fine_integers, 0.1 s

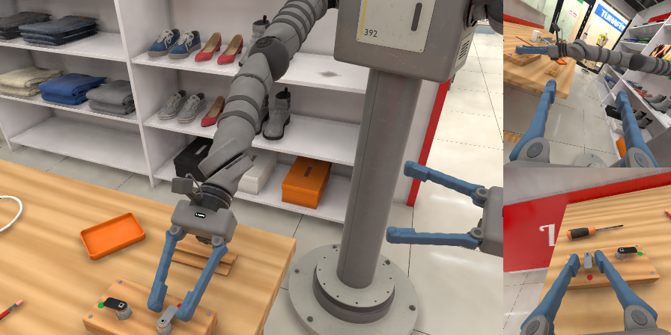R 885 34 57, 84 30 -45, 33 -94 -1, 32. L 543 234 145, 21 -98 -7, -92 -22 32, 124. Camera 1078 357 538, -64 -54 -55, -64 77 -1
88511,3387,5650,-24938,-4211,-15320,3172,54325,23413,14487,15306,-8683,10893,12400

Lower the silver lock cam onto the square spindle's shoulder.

87417,2992,7367,-25111,-4286,-15162,7172,54331,23385,14490,15305,-8685,10898,12400
